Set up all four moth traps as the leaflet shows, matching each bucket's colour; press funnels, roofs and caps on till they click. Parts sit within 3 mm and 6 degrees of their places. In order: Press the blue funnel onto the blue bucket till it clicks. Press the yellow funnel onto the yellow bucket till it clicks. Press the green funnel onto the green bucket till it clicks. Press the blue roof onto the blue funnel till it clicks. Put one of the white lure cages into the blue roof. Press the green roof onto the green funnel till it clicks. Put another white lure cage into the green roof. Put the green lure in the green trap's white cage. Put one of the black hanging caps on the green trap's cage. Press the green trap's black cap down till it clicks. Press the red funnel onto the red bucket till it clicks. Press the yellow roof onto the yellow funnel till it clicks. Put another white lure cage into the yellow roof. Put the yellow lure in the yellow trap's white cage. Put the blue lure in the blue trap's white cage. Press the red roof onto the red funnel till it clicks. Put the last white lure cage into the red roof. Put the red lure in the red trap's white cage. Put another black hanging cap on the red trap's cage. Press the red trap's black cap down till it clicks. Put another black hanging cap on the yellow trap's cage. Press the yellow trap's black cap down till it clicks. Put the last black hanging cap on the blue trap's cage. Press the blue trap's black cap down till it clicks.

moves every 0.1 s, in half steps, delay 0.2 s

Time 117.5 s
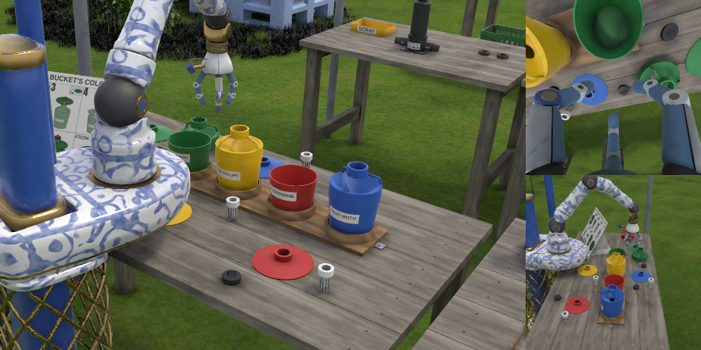C526 R471667709500600499484501599063t500460646i534519646m465520647e448561641

R460544599503506500500
R462544596503506500500
R468546582
R475542563503504500500
R485534539
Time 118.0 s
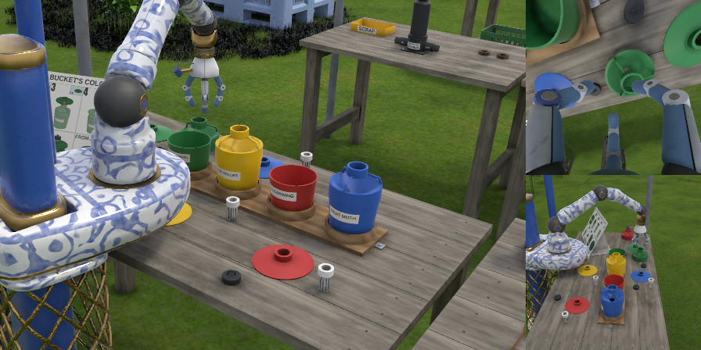C526 R460679734500600499490501600064t500460646i534519646m465520647e445581660

R493524521
R497512508
R500504503
hold
hold
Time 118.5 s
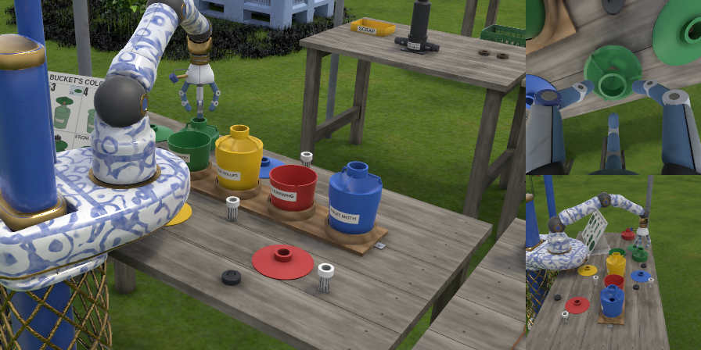C526 R457686742500600500492500600064t500460646i534519646m465520647e444593667

hold
R497516494500486500500
R494532491500472500500t500502500i498499501m502498500
R493536493500464500500t500508500i494496501m507495500
R497530497500466500500t500503500i499500500m501499500
R500522497500478500500t500511497i487492496m514492496
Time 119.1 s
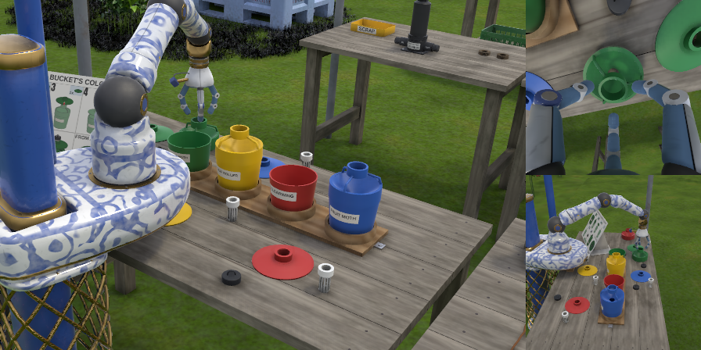C526 R456689741500600500482500598063t500460646i534519646m466520647e444593667

R500514500t500502500i498499500m502499500
Rt500503501i497498501m503498501
R499502499t500506499i491495498m509495498
Rt500522491i472484485m528484485
Rt500534482i459477470m541477470
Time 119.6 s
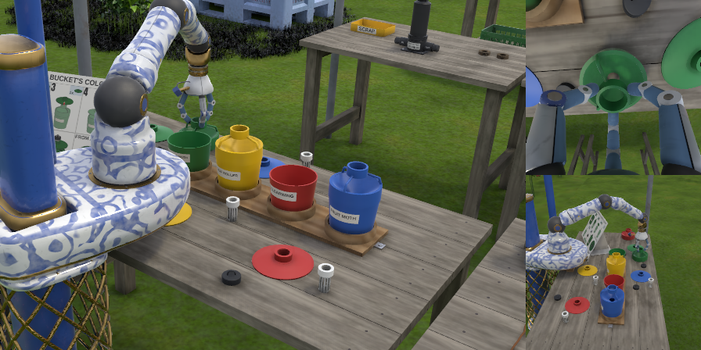C526 R456694741500600500466500594048t500468646i528516646m472516646e445596668

R500490497t500535480i459476468m542476467
R499478496m541477469
R497462489500502500500t500533481i460476469
R492446480500504500500t500533482
R486428466500506500500m541477468
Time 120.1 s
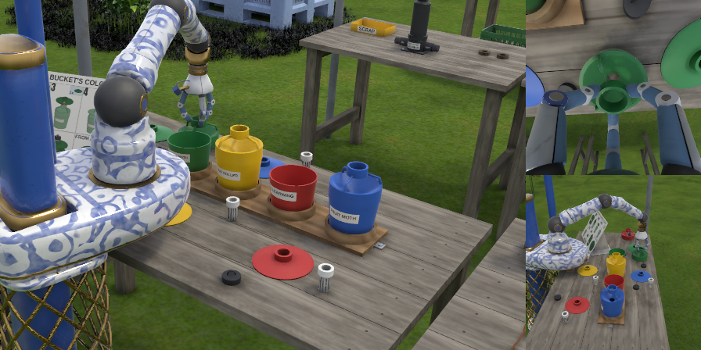C526 R456692740500600500466500594042t500471645i525515645m475514645e445594667

R481418455500506500500
R478412446499508501500
R476414442499508501500
R475426435499510501500
R472440429497512500500
